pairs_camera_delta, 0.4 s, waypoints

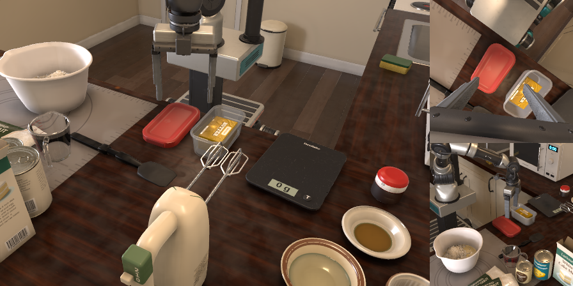R -73 -115 890, -5 80 60, 100 4 3, 109. Camera 557, 5 -80 -60

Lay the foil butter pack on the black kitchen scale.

position x=+53 y=+20 z=-18 rotation rx=+2.1 ry=-32.3 rz=-24.5
